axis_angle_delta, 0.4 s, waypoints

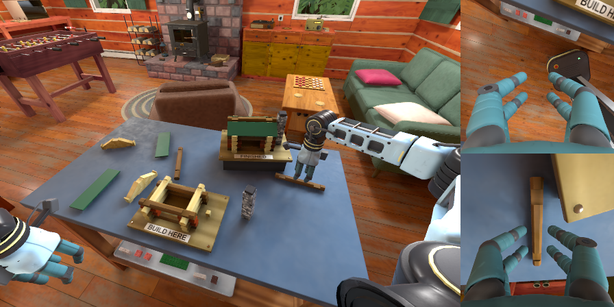R 450 -459 55, 0 0 -100, 73 -69 0, 31, tips 19 -24 131, 19 24 131, -19 24 131, -19 -23 131. L 381 243 140, 0 0 -100, -37 -93 0, 31, tips 18 24 131, 19 -23 131, -19 -24 131, -19 24 131. Base. Head -23 42. Camera 130 -33 573, 68 -29 -67, -39 -92 0

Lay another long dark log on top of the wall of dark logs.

right position: 0.0 0.0 -3.4; gripper: 3.1; thumb: 0.0 0.0 0.0; index: 0.0 0.0 0.0; middle: 0.0 0.0 0.0; ring: 0.0 0.0 0.0
left position: 0.0 0.1 0.0; rotation: 0.84 -0.55 -0.02 0.4; gripper: 3.2; thumb: 0.0 0.0 0.0; index: 0.0 0.0 0.0; middle: 0.0 0.0 0.0; ring: 0.0 0.1 0.0
base: 0.0 0.0 0.0
